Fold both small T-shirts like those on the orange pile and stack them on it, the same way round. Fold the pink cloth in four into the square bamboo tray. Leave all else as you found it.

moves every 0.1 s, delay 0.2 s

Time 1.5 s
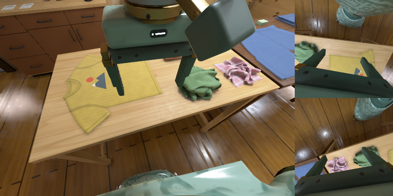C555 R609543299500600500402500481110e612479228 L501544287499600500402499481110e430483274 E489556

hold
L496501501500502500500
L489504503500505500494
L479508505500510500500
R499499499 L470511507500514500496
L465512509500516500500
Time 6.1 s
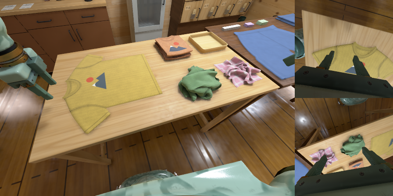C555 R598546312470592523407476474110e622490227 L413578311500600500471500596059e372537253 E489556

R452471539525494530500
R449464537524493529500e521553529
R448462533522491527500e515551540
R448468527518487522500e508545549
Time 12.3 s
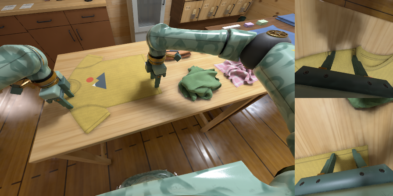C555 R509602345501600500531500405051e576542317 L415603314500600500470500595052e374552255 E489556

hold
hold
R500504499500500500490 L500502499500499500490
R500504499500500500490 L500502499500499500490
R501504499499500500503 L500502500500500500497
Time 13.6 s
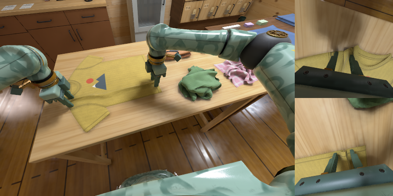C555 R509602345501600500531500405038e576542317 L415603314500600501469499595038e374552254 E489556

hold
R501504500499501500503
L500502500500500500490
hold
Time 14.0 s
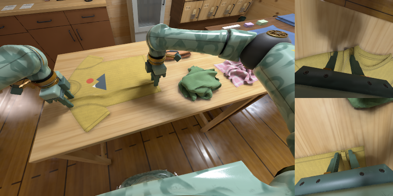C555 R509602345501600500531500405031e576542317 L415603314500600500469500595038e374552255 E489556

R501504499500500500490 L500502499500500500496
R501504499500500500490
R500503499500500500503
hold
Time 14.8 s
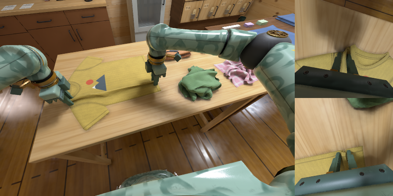C555 R509602345501600500530500405016e576542317 L415603314500600500469500595017e374552254 E489556

R501503499500500500493 L500502500500500500494
R501503500499500500490
hold
R500503500500500500503
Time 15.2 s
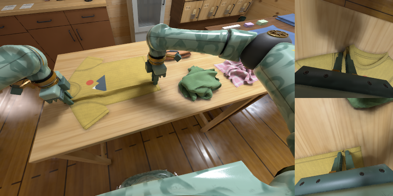C555 R509602345501600501531500405010e576542317 L415603314500600501469500595012e374552254 E489556

L500502499
R500503499500500500494 L500502499499500500496
R500503499499500500494
hold
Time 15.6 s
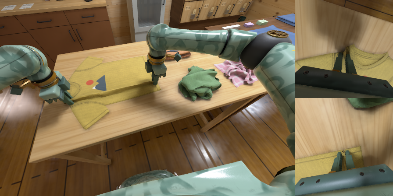C555 R509602345501600500531500405012e576542317 L415603314500600501469500595006e374552254 E489556

R501503500500500500503
hold
R501503500500500500495
hold
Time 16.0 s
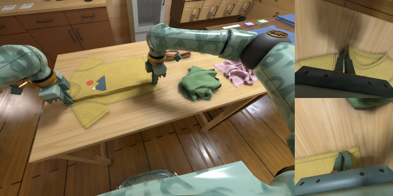C555 R509602345500600500531500405006e576542317 L415603314500600500469500595006e374552254 E489556

hold
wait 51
R500496500 L500495500501500501500
R500488500501501500500 L500487500
R500478499503500501500 L500477499503500501495
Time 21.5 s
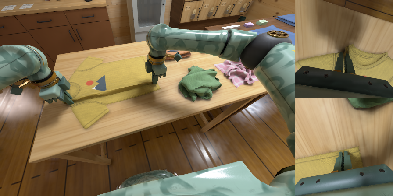C555 R509602345500600500531500405004e576542317 L415603314500600500469500595006e374552254 E489556

R501470499504500501500 L500470499504500501500
R501468498504500501500 L501467498504500501500
R500468498504500501500 L501468498503500501500
R501469498504500501500 L501468498504501502500
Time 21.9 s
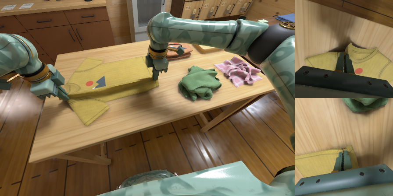C555 R509593345499600505530505405003e577537316 L415593314499600505469495595004e373548254 E489556

R501468497503500501500 L500468497504500502500
R501469497503500501500 L501469497504500501500
R501470497504500501500 L501470497504500501500
R501471496505500502500 L501470496505500502500
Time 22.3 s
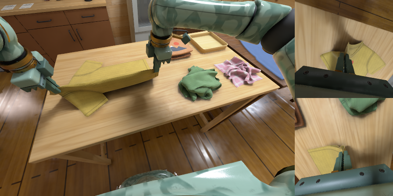C555 R509580344497599510530510405003e580529315 L415580313496599510469489595004e372541253 E489556

R502471495506500502500 L502470494505500502500
R502471493507500502500 L502470492506500502500
R503471491507500502500 L503471491507500502500
R504471488507500502500 L504471489507500502500
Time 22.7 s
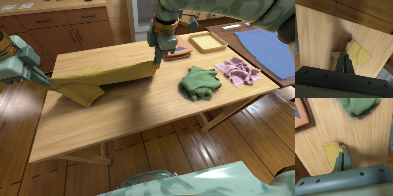C555 R510567342495598518530518406003e582522314 L416567312494598517470482594004e371534252 E489556

R505471486507500502500 L504471486507500502500
R505472484507500502500 L505472484507500502500
R505472483506500502500 L505472483507500503500
R505473482506500502500 L505472483507500503500
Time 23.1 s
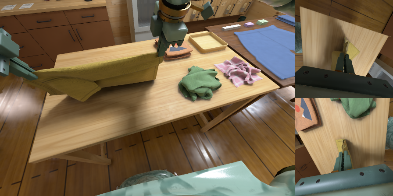C555 R511556337492596528529529409003e586515311 L417555307491596528470471591004e370528248 E489556

R506473482507500502500 L506473482507500502500
R506473482507500502500 L506474481506500502500
R506474482507500502500 L506474481506500502500
R506475482507500502500 L506474482507500502500
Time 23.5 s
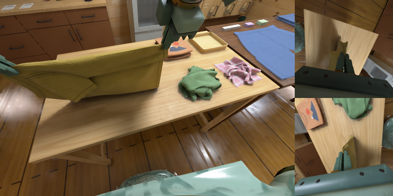C555 R514544330489592537528539412003e591508306 L419544300488592537472461588004e369521244 E489556

R506475482506500502500 L506475483507500502500
R506475482506500502500 L506475482506500502500
R506476481506500502500 L506476481506500502500
R506477480506500501500 L506476480506500502500
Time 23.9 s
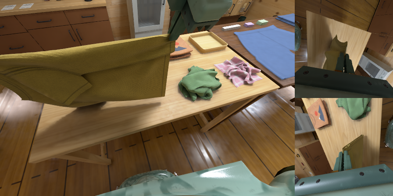C555 R516533323486588546527548416003e595501301 L422534292486588546473452583004e369514240 E489556

R506477479506500501500 L507477479506500502500
R507477479506500502500 L507477478506500503500
R507478479506500502500 L507478478506500502500e504482483
R506483482505500501500 L506482482505500501500e504483480
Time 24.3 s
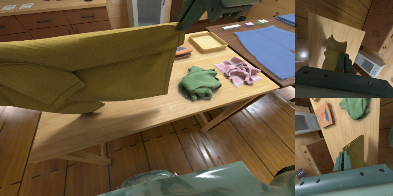C555 R518524315484583553526556421003e598494295 L424524284483583553474444579004e370507235 E489556

R504488487504500501500 L504488487503500501500e503486480
R502493493 L502494493e502491488
hold
L500499500501500500500
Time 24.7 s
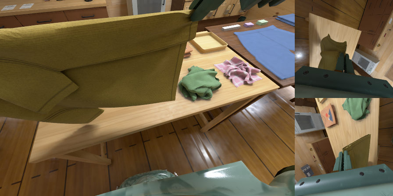C555 R520517308482579559524561425003e600490289 L427517278481579558476439575004e372500228 E489556

hold
R500500500
hold
hold
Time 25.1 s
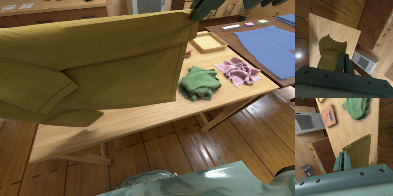C555 R520517308482579559524561425003e601489288 L427517278481579559476438575004e372500227 E489556

hold
hold
hold
hold
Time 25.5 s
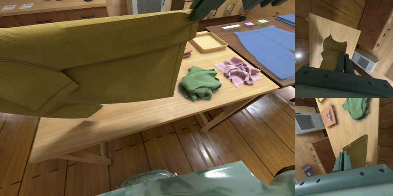C555 R520517308482579559524561425003e600490288 L427517278481579559476438575004e372500227 E489556

hold
hold
hold
hold
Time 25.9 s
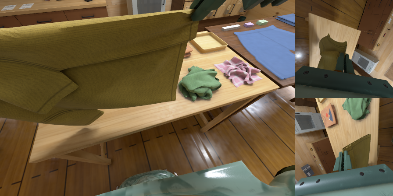C555 R520517308482579559524561425003e600490288 L427517278481579559476438575004e372500227 E489556

hold
hold
hold
hold
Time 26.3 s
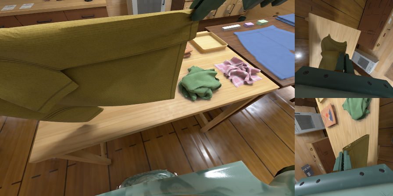C555 R520517308482579559524561425003e600490288 L427517278481579559476438575004e372500227 E489556

hold
hold
hold
hold
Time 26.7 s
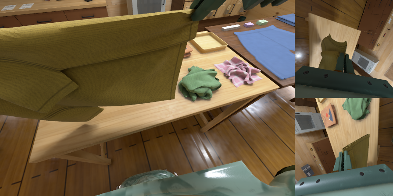C555 R520517308482579559524561425003e600490288 L427517278481579559476438575004e372500227 E489556

hold
hold
R499504503 L499504503
R498510507499500500500 L498510507499500500500
R496517512 L496517512498500500500
